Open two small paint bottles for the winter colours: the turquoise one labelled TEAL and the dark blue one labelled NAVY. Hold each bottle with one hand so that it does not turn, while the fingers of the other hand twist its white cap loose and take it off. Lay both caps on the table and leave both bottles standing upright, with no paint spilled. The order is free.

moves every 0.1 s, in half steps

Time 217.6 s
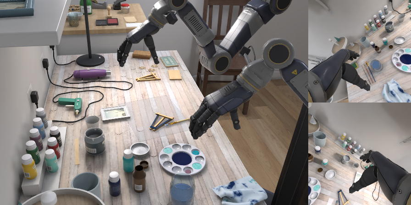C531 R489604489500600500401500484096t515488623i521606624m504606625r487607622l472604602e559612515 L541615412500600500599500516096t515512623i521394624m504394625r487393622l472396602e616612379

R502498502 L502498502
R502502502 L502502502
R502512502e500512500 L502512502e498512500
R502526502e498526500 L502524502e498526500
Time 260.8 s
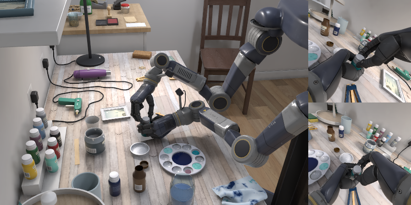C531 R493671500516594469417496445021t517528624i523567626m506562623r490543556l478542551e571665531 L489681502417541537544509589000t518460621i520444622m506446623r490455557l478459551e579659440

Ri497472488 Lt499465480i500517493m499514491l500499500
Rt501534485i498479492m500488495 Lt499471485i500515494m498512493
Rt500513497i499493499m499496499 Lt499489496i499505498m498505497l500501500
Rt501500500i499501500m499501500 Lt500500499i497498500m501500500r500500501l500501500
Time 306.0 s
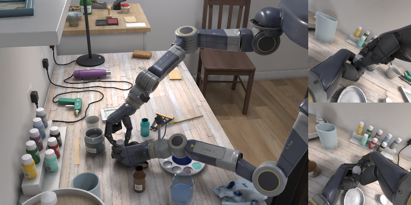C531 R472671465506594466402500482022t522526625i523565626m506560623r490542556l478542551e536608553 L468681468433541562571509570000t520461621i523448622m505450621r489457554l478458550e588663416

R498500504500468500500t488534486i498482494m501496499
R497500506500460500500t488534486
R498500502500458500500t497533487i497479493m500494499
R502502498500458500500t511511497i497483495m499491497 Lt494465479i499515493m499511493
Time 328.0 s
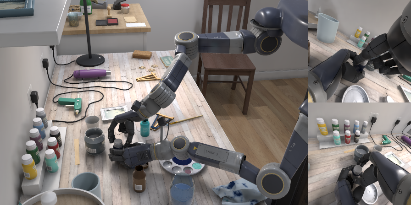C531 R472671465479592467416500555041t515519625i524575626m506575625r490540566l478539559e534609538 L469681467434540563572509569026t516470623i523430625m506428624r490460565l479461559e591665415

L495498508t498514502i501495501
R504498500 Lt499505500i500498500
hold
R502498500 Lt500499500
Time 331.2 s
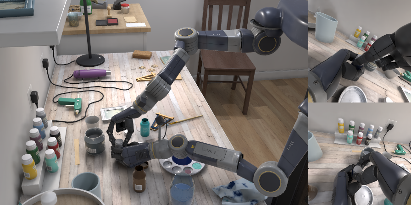C531 R472671465492592462402500520023t520527625i523566626m506564624r490543556l478542551e535608549 L468681468434541563571509570001t518461622i526444623m507446623r489455557l478459551e589664416

R496498502498460500500e505500527 Li494519492r500501499
R498498502500458500500t494541480m500487495
R498498502500458500500
R498500502498468500500t491541480i498479492 Lt500459473i495520491m498517489
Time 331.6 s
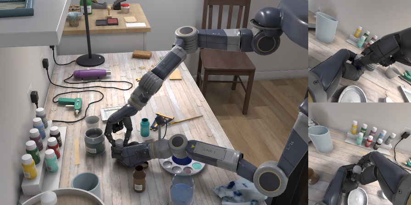C531 R471671465503592462400500492022t524527625i523566626m505563623r490543556l478542551e536608554 L469681468434541562571509570000t520459621i524443623m507448623r489456555l478459551e589664416

R500500502498482500500
Rt488542480m501489497
Lt498459473
Rt487542479m500490497
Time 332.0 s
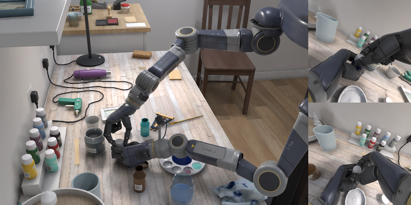C531 R471671465505592462401500485022t524527625i524565625m506562623r490543556l478542551e536609555 L468681468433541562571509570000t520459621i524444623m506448623r489456555l478459551e589664416

R502500502500488500500
R500500502500472500500t486541480i498481493m500491498
R500500502500462498500
R500500504498458498500t487542479 Lt497459473
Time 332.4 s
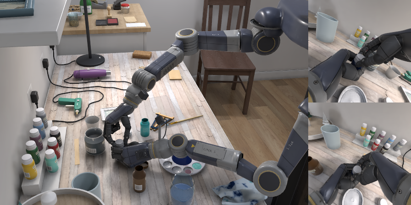C531 R471671465511592463404500470021t515528624i525567626m506561623r490543556l478542551e536611555 L468682468433541562571509570000t520459621i524444623m506448623r489456555l478459551e589664416

R500502502498464500500t494540481i496479492m500492498
Rt512513495i497484494m499489495r500500499l500500499 Li496515494m498517488
Rt505477511i500505502m500500501r500497510l501497508
Ri500506503m500500501 Lt497460474i498516493
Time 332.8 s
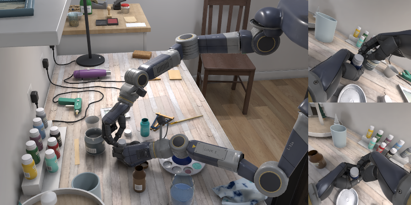C531 R470671465517592465410500456000t508556614i524557623m506561624r490543556l478542551e537616554 L469681469434540563572510569000t519459621i520446622m506448623r489456556l478459551e590664416

R508500501t504479509i500505503r500498508 Li500521489
R508498501t506475506i500510501m500509501
R501492506t508469502i500515499m500516500r500500501l500500501e498494500
R497482510t506472500i500515499m500514500e498484504 L500500500t495464478i498511496m498515490
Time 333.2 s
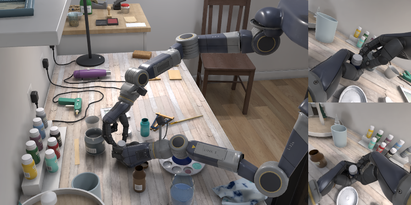C531 R471670466517592465410500456031t515523625i524569626m506569625r490540565l479539559e537615555 L469681468434540563572509569000t519458620i523448621m507448622r489456556l478459551e590664416

R499474508t501490499i500511499e496484502 Lt496461474m498517489
R504476502500508500500t498503500i500501500m500502500 Lt495464478i498509497m498515490
R504486498502522500500t498508500i500498500 Lt496461474i497515493m498517488
R507496495502532500500i500497500 Lt497479490i499508497m499509495
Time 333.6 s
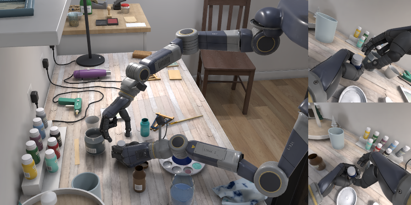C531 R470666467516592464408500460049t516513624i524578625m506577625r490540566l479539560e537610556 L469681468434540563572509569000t519458620i523446622m506448623r489456556l478459551e590664416

R507498493502536500500t499503500 Lt500501500i501501500m500501500
R507498495502536500500 Lt500502500i502500500m500499500
R509498495502536500500e494470481 Lt499502500i501498500m500498500
R509498495502536500500e494474477 Lt499501500i500497500m500497499
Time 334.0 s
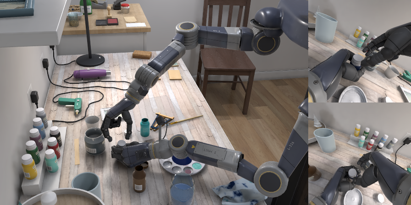C531 R471666466504593463401500489044t515517624i524576625m506577625r490540566l479539560e535603554 L469681468434540563572509569002t520462621i522444623m506446624r489456556l478459551e590664416

R507498495502536500500e495482473 Lt498508501i501490501m500488500r500501502l500501501
R507498495502536500500 Lt496519502i501481502m500478500r500502505l500501504
R504498496500536500500 Lt496521503i501485502m499477501r500501504l500501503
R504498498500536500500 Lt497512502m500490501r500502506l501501505
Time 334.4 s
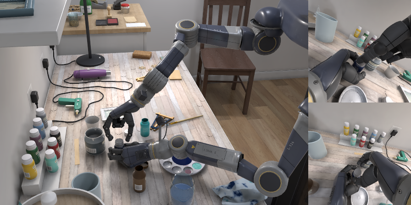C531 R472666465496593464401500513044t515518624i524576625m506577625r490540566l479539560e534600549 L469681468434540563572509569029t517474623i523430624m507429624r489458559l478460554e590664416

R504498498502536500500 Lt499503501m500500501r500500503l501501504
R504498500502536500500e494498457 Ll501501504
R506500499502536498500 Lt500499500i500499500r500500502
R504498498502536498500
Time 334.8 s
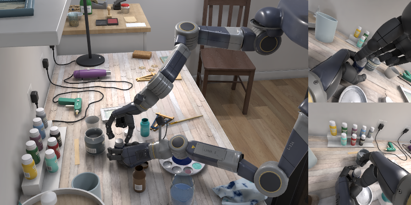C531 R472666465485594468409500542044t515518624i524576625m506577625r490540566l479539560e533600541 L469681468434540563572509569041t515481624i524426625m506425625r489458563l478461559e590664416

R504500498502536500500
R504500500502528500500 Lr500501501
hold
hold
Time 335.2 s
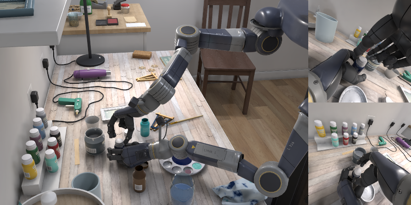C531 R472666465480594472419500559044t515518624i524576625m506577625r490540566l479539560e533601534 L469681468434540563572509569041t515481624i524425625m506425625r490459565l478461559e590664416

R502498502500500500500 Lr500501501
hold
R502506500t500503500i500499500m500498500e499498492 Lt500497500m500501500
R500518502t501511499i499495500m500494499r500500498l500500498 L502498502500500498500t500491499i500503500m500504499r500500498l501500499
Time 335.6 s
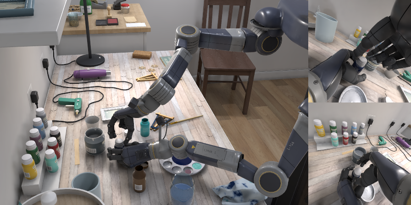C531 R472667465480594472419500559042t515519624i524576625m506576625r490540566l479539560e533601534 L469681468434540563572509569039t515480624i524425625m506426625r490460566l478461559e590664416

R500522502t500504500i500498500m500498500r500500499l501500500 Lt499500500i500500501m500500501r501500500l500500501
R502520502500502500500t500498500r500500501 L502498502t500503500
R504514500r500500501l500500501 Li500499500r500500501l500500501
Ri500501500r500500501 Lm500499500
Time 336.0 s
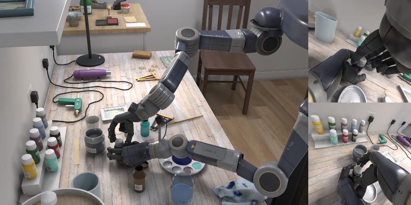C531 R472671465480594473420500560039t515520624i524574625m506574625r490540566l479539559e534603533 L469681468434541563572508569040t515481624i524426626m506426626r490460566l478461560e589664416

R502500500
Rt500504500i500496500m500496500 Lt500496500i500505500m500505499
Rt500512500i500489500m500488500 Lt500495500
Ri500489500m500488500 Li500505500m500505500
Rt500505499i500498499m500498499 Lt500496500i500505500m500505500
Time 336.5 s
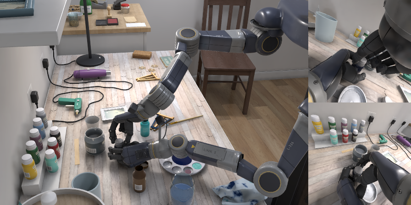C531 R472671465480594473420500560026t515526625i524566626m507567626r490540566l478539560e534603533 L469681468434541563572508569031t515477624i524431625m506430625r490460566l478461560e589664416

Rt502525491i498491496m499490494r500500498l501501498 Lt500497500i500505500m500505500
Rt506543478i497481492m499481489r500500497 Lt500497500i500505500m500505500
Rt507549471i497475490m499474487l501500497 Lt500496500i500505500m500505500
Rt507547472i497474490r500500497l500500498 Li500505500m500505500
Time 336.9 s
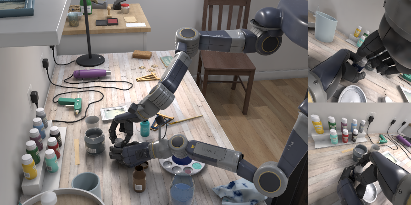C531 R472671465480594473420500560022t516530623i524567624m504567624r490540564l479540557e534603533 L469681468434541563572508569022t516473624i524436625m506436625r490460566l478461560e589664416

Rt506545475r500500497l500500498 Lt499496500i500501500m500505500
Rt504537481i496476491m507481491r500500497l501500498 Lt499496500m500500499
Rt504539479i496474489m507480490r500500497l501501498 Lt500496500m500499499
Rt505544475i495471488m505477489l500501498 Lt500496500
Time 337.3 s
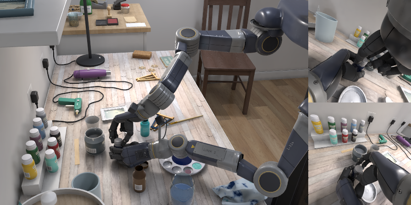C531 R472671465480594473420500560021t516531623i526568625m505566624r490540560l479540555e534603533 L468681468434541563572508569017t515468624i524436626m507436626r490460566l478461560e589664416

Rt505546472i494470487m500475487r500501497l500500498 Lt500496500m500501500
Rl500500498 Lt500496500m500501500
Ri496471488m497475488r500501498l500501498 Lt502482493i498512496m499510496r500499499l500500499
Lt505463481i497522492m499520490r500500497l501500497
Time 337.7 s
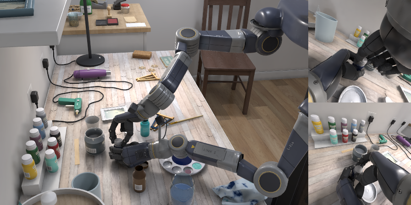C531 R472671465480594473420500560021t515530623i525566625m505566624r490541557l479541552e534603533 L469681468434541563572508569013t515464624i524437625m506436626r490460566l478461560e589664416

Lt508453467i495529486m498527484r500500497
Rr499501499l500501499 Lt507456469r500500497l501499497
Rt508545474i492476489 Lt505458471i495522490m497519489r500499498l501499497
Rt508544476m506479490r500501499 Li496519492r500499498
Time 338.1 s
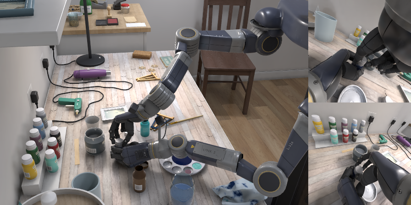C531 R472671465480594473420500559019t512530623i527564625m499563623r490542556l478542551e534603533 L468682468435541563572508569001t518460621i524444622m507443623r490458561l479460556e589664416

Rt508542478i493477490m506480490r500501499 Lr500499498l500500498
Rt508541479i495477490
Rt508541479m507480491 Li500523490m497517489r499500498l500500498
hold
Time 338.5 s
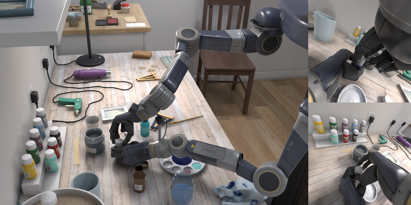C531 R472671464480594473419500559020t512529623i523566625m499563623r490543556l478542551e534603532 L469681469435542563572509569001t517459621i519442623m507444623r490455559l479460554e589664416

hold
Rt505543478i499476491m498485494r500501500 Lt504460474i499523490r500501499l500499499
Ri499478492m497487495
Rt503543478i499478491
